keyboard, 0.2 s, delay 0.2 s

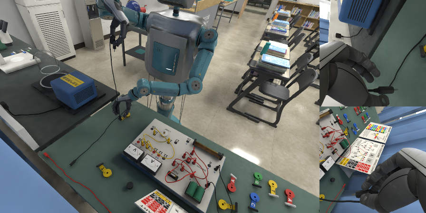R -159 249 627, -28 89 -35, 79 1 -61, 5, tips 16 36 124, 24 55 126, 6 56 125. L -170 656 617, -17 89 -41, 92 0 -38, 33, tips 15 -23 124, 23 -71 125, 7 -71 125. Base. Camera 793, 6 68 73, 100 -8 0

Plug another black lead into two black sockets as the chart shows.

R> x5 thumb -1 0 0 L> x4
